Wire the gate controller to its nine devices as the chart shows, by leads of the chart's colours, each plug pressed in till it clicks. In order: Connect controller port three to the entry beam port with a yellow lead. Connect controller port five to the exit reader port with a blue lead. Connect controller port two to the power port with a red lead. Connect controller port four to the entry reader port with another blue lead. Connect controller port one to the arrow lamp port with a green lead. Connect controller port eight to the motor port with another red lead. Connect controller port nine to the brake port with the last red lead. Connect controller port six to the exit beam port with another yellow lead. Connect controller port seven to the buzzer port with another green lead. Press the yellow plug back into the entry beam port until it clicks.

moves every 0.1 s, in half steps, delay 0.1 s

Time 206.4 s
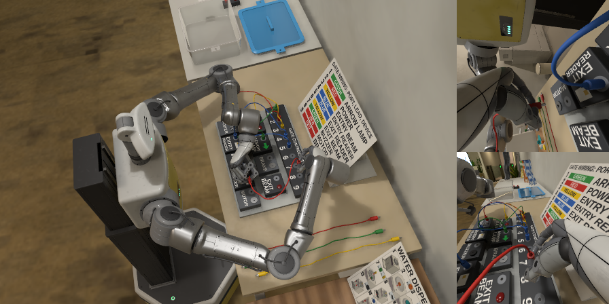C555 R523863475440579513525503597001t518539622i520564624m507549567r489547559e500839372 L476863461540566436584501554000t518461622i519438623m507452568r488453560e448850582

R499548496t500518492i504481489m500500501 L497542497t503476489
R498522498t500520491i502480488 L498520498t503476489
R498506498t500519492i498481489 L498506498500500500500t503476489
Rt500514495i502486493m500500499r500500499 Lt503476489
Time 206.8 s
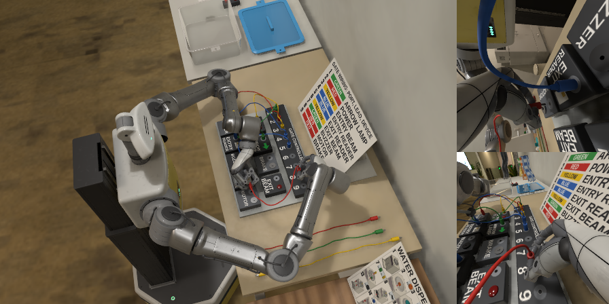C555 R523874475437577514526504596001t518539622i519564623m507549567r489547560e498845372 L476873461540564435585500553000t518461622i519438623m507452568r488453560e444856582

Rt499510497i502489495 Lt503476489
Rt499510497 Lt503476489
Rt499510496m500500501 Lt503476489
Rt499510496r500500501 L497500495t503476489
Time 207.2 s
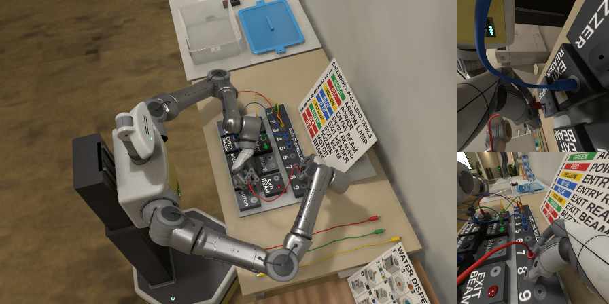C555 R523874475437577514526504596001t518539622i519564624m507549566r489547559e498845372 L476873461540564435585500553000t518461622i519438623m507452568r488453560e444856582

Rt499510496 Lt503476489
Rt499510496 Lt503476489
Rt499510496 Lt503476489
Rt499510496 Lt503476489
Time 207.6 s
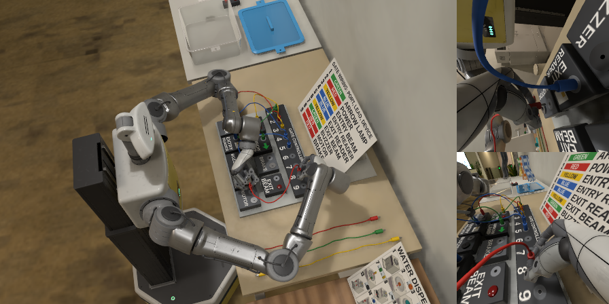C555 R523874475438577514526504596001t518539622i519564624m507549568r489547560e498845372 L476873460540564435585500553000t518461622i519438623m507452568r488453560e445856582

Rt499510497 Lt503476489
R498502498t499510497 L499502496498500500500t503476489
R501508496497500495500t499510497 L499508496496500499500t503476489
R501512496t499510496 L499514496494500499500t503476489
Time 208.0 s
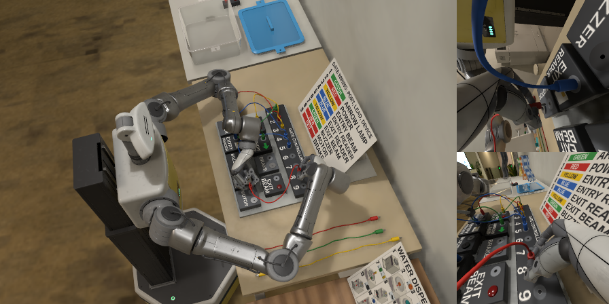C555 R523874475438577514526504596001t518539622i519564624m507549568r489547560e498845372 L476873460540564435585500553000t518461622i519438623m507452568r488453560e444856582

R498512498t499510496 L498514498t503476489
R498512498t499510496 L498512498t503476489
R498510498t499510496 L498510498t503476489
R498508498t499510497 L498508498t503476489
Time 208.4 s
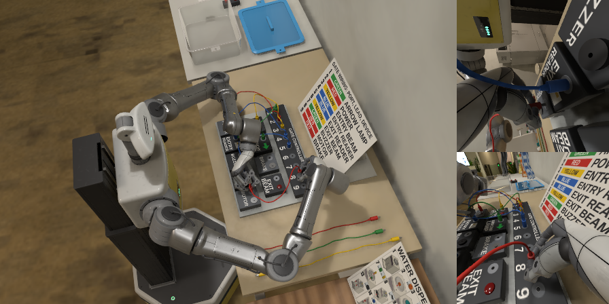C555 R524877475439578513526505596001t518539622i519564624m507549568r489547560e498845372 L476876460541562433585501553000t518461622i519438623m507452568r488453560e442859582

Rt499510497 Lt503476489
Rt499513495i503487493 Lt503476489
Rt499515494i503485492 Lt503476489
Rt499518493i503483490 Lt503476489
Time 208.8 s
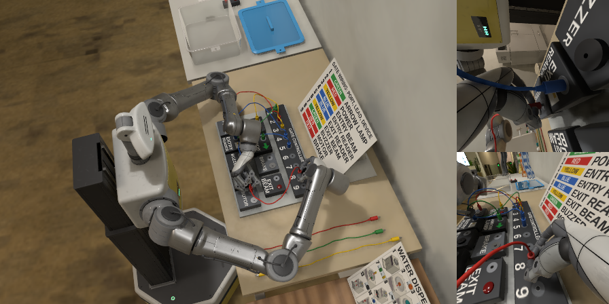C555 R524877475439578513526505596001t518539622i519563623m507549568r489547560e498846372 L476876460541562433585501553000t518461622i519438623m507452568r488453560e442860582

Rt500520492i503481489 Lt503476489
Rt501522491i504479488 Lt503476489
R498504500t501523490i504478487 L498504498t503476489
R498508500t501523490 L498510498t503476489
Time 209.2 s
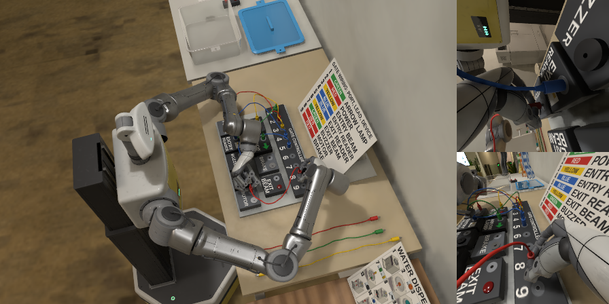C555 R524877475439578513526505596001t518539622i519563623m507549568r489547560e498846372 L476877460541562433585501553000t518461622i519438623m507452568r488453560e442860582

R498514498t501523490 L498514498t503476489
R498516498t501523490 L498516498t503476489
R498518498t501523490 L499518496t503476489
R497518497t501523490 L501516496t503476489
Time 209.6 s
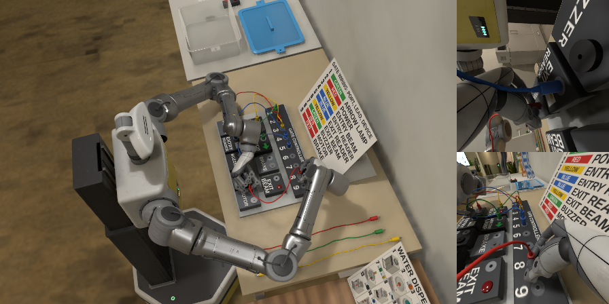C555 R524879475439578513526504596001t518539622i519563623m507549568r489547560e498847373 L476878460541562433585501553000t518461622i519438623m507452568r488453560e441861582

R497514497t501523490 L498514498502500502500t503476489
R498512498498500500500t500523490 Lt503476490
Rt500523490 Lt503476489
Rt500523490 Lt503476489
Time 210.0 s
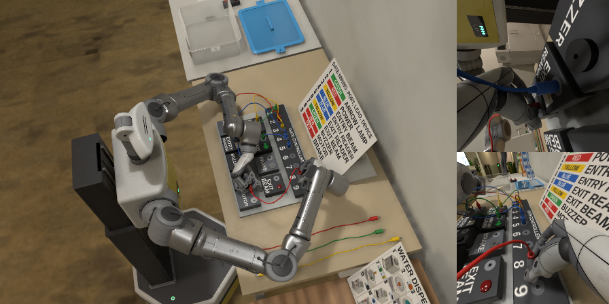C555 R524880475440579513526505596001t518539621i519563623m507549568r489547560e498847373 L476879460541562433585501553000t518461622i519438623m507452568r488453560e441861581

Rt500523490 Lt503476489
Rt500523490 Lt503476490
Rt500512496i502488495 L498512498t502479491i504519490m500500501r500501501
R498510498t500501500i500499500 L498510498t500492496i501507496m500501505r501502505
R497508497t500499500i500501500 L498508498t498506500i499493500m500502508r501501507
R497504497t500499500 L498506498t498512501i498488501m500500507r501502510
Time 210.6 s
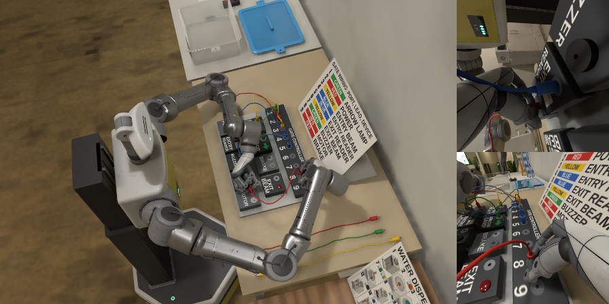C555 R524880475440579513526505596002t518538621i519564623m507549568r489547560e498847373 L476879460541562433585501553000t518462621i519437622m507452571r489455563e442861581

Rt500499500i500501500 L499500496t498513501i498487501m500500504r500502507
R497494497t500499500i500501500 Lt498510501i499492501m499500505
R497494497t499495500i499505500m500500501 L497496497t500503500i500498500
Rt499491500i499510500m500499506r500498505 Li500501500
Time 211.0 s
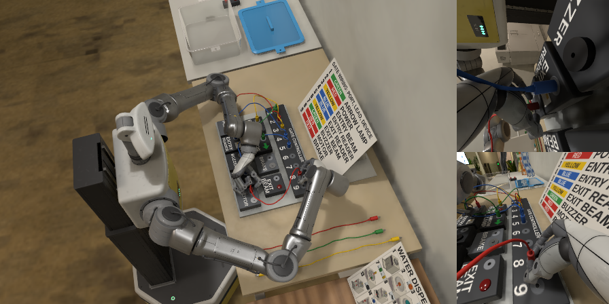C555 R524880475439578512526505596006t517536622i518567623m507549568r489547560e498847372 L476879460540562433585502553019t516475622i517424623m506453579r489457571e442861581

R507486497 L492484506t500498500m500500501
R522468493i499505500m500500506r500499506 L483462523t500499500
R537448490m500500506r500499506e514468520 L474436535
R544436487t500499501m500499506e519454525 L471416539
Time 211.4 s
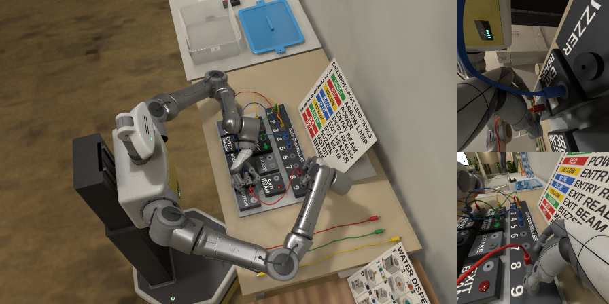C555 R528875474439578513526505596018t516528622i517575623m507548575r489545567e499844374 L473872464541562433585501553017t516473622i517425623m506453580r489457571e439856586

R542426487501498496500r500498504 L475402531503496507500
R538422488500498492500i500499500r500499502 L480396516507490516500
R530420486500496484500m500500501 L490394498511486525500e537412498
R522418486499494475500 L502396484511484531500e549408484
